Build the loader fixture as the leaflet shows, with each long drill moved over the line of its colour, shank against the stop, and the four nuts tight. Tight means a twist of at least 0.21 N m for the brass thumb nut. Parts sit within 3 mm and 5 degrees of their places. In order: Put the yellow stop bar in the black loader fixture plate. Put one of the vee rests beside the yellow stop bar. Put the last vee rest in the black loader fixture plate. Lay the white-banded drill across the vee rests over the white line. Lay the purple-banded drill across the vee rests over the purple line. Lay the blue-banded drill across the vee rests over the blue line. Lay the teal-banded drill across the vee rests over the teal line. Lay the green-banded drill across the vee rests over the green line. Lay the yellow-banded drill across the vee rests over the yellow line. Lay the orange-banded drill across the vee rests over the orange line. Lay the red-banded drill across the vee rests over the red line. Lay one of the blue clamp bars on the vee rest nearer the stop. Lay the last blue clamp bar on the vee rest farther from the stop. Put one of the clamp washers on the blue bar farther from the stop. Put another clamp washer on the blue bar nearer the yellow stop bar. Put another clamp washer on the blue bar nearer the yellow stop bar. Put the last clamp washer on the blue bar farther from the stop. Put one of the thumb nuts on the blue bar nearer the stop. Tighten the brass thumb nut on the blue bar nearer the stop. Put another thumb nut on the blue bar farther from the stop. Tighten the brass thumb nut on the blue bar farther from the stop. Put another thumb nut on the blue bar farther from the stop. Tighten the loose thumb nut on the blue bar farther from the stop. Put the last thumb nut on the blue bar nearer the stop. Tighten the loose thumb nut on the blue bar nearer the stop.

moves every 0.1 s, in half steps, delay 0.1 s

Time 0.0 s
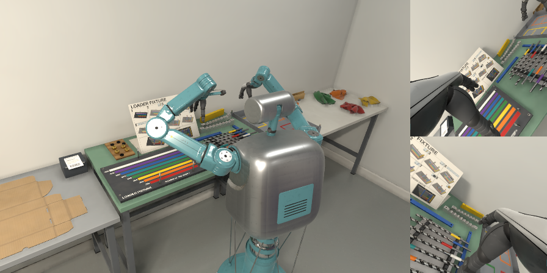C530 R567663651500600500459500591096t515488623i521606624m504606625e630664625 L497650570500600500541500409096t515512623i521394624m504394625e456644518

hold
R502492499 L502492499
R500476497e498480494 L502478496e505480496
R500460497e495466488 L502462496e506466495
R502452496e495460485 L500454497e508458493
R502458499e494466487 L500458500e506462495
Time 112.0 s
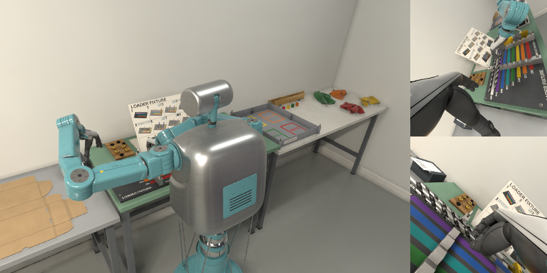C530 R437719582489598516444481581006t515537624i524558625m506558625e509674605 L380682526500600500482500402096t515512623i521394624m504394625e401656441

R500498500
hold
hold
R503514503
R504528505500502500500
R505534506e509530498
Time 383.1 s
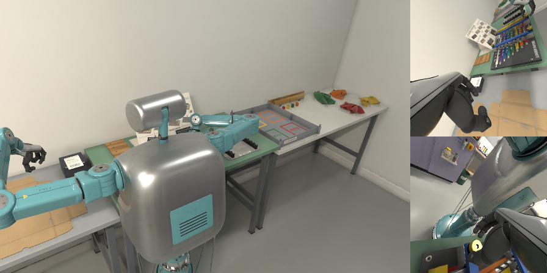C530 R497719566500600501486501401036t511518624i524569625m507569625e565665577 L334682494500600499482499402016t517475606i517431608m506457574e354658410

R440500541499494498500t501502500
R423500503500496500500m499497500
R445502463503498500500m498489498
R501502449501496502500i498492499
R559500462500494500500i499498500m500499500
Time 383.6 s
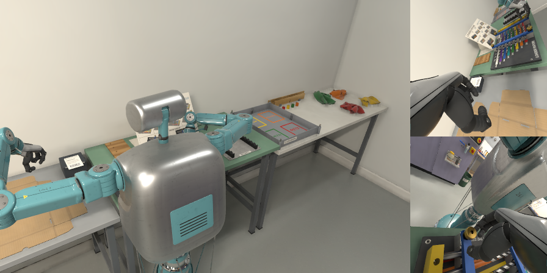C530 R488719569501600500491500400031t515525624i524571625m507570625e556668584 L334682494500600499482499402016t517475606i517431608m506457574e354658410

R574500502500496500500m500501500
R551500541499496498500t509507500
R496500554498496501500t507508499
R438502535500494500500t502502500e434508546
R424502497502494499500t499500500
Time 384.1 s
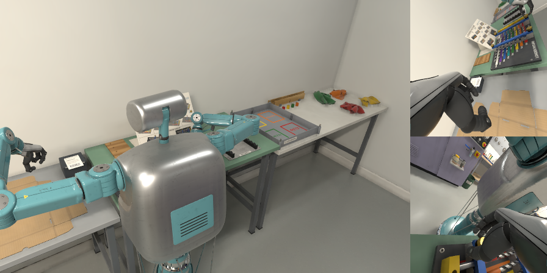C530 R498718571500600500496500400031t515524624i523569625m507572626e563666579 L334682494499600499482499402016t517475606i517431608m506457574e354658410

R448500461503496500500t499499500m498490498
R504502449501496502500i498492499
R563500466501496502500i500498499m500499500
R575500507500496500500
R548500546497496497500t508507500i500501500
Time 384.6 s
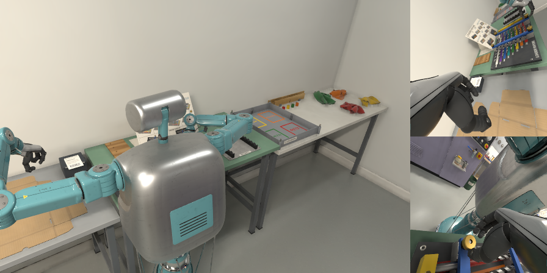C530 R493719565499600501501501400036t508518624i523568625m506568625e559667582 L334682494500600499482499402016t517475606i517431608m506457574e354658410

R513500555497496500500t506509500
R499500533500498500500t501503500
Rm500499500
Rt499499500m500496499
Rm499495499
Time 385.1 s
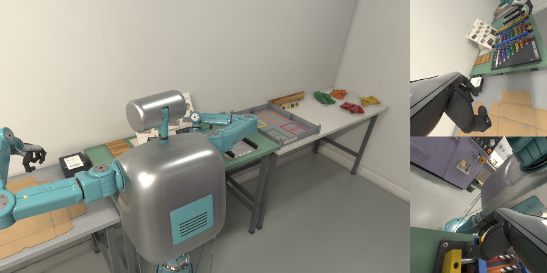C530 R499719573500600500503500400031t516525624i523569625m507573626e562666580 L334682494499600499482499402016t517475606i517431608m506457574e354658410

R490502504500500500500m499494499
R454500502500498500500m499493499
R421500494500496500500
R430502471m498489497
R474502448501498502500i499494499m499489496e488498508
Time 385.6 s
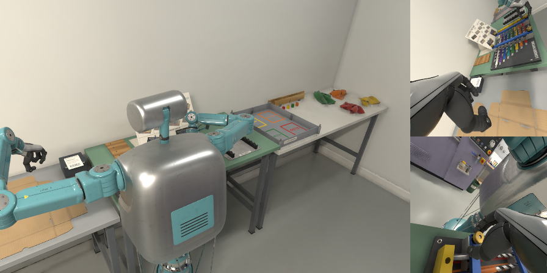C530 R493719571501600499506499400035t515525624i525575626m507575627e555668584 L335682493499600499482499402016t517475606i517431608m506457574e354658410

R540500458501496502500m500500499
R577498491501494502500i500499500m500503501
R563502533m500504502
R520502554499496498500t510510500
R457500542500494500500
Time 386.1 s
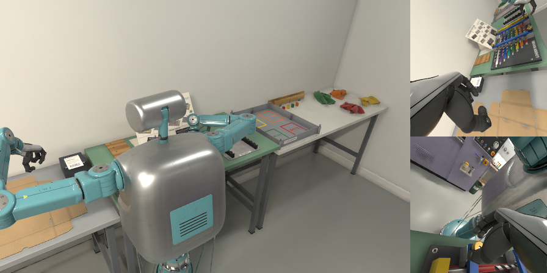C530 R499719568500600500509500400033t513521625i524569625m506568625e561666580 L334682494499600499482499402016t517475606i517431608m506457574e353658410

R422500507500494500500t501501500
R436500468501496502500m499492498
R481502448501496502500t499499500i498493499m500493498
R544500462500496500500m500499499
R578500496500496500500i500499500
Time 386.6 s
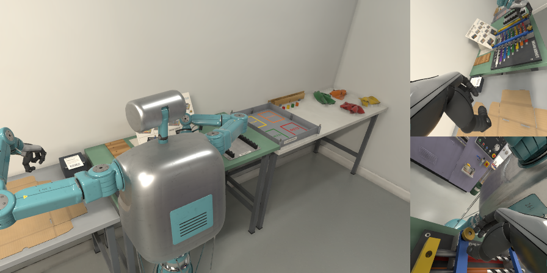C530 R489719566500600500515500401030t516525624i524570625m506569625e551669586 L334682494500600499482499402016t517475606i517431608m506457574e353658410

R558500537499496498500m500501500
R516502555499494498500t509510499e497492503
R455500539t503505500
R422500501502494499500t501501500
R440502464m498492499
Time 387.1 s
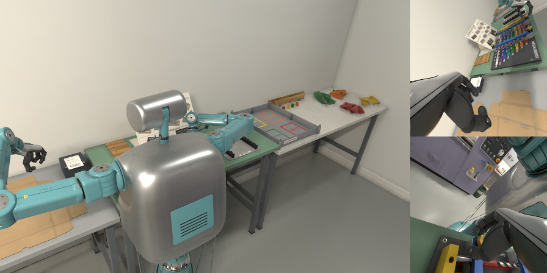C530 R496719572501600499519499402033t516525624i524569625m508577626e556667584 L334682494499600499482499402016t517475606i517431608m506457574e354658410

R484502445503496503500t499499500m499492499
R545500464500496500500i499495499m500498500
R578498501498496501500i500499500
R557500541499496498500t505502500m500501500
R515500561499496498500t516506501
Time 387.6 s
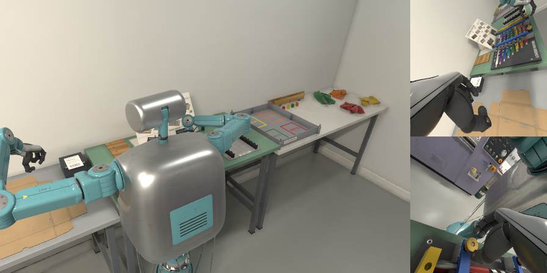C530 R495719565499600501524501403034t500519623i524569625m506568625e556667584 L334682493500600499482499402016t517475606i517431608m506457574e354658410

R455500536500496500500t509506500
R421500494500494500500t502502500e426508540
R439500457501496502500
R486500444501496502500t498499500i497495499m499491498
R548500467500496500500i498495499m500498500
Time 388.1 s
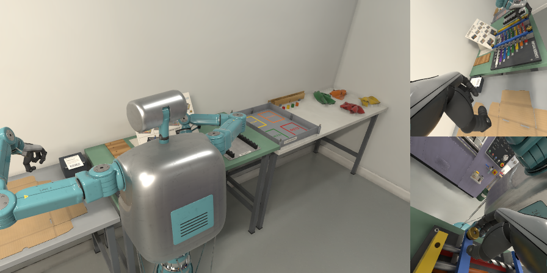C530 R489719569500600500528500404032t516525624i525573626m506571626e548668588 L334682494499600499482499402016t517475606i517431608m506457574e354658410

R575500504500496500500i499499500
R538500523t505502500m500501500
R490502525t516507501
R473502515t512510500
Rt505505500
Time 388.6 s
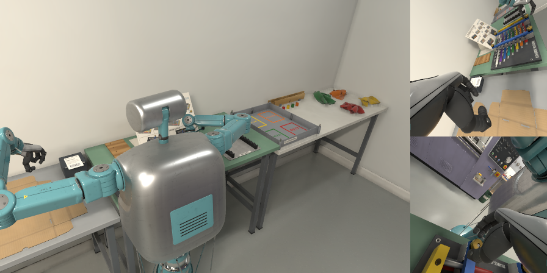C530 R496719568500600500531500405033t514521625i523569626m506569625e553668585 L334682494499600499482499402016t517475606i517431608m506457574e354658410

Rt500501500
Rt497499500
Rt497505500i501494500m500495500
Rt498505500
Rt499505500i500494500
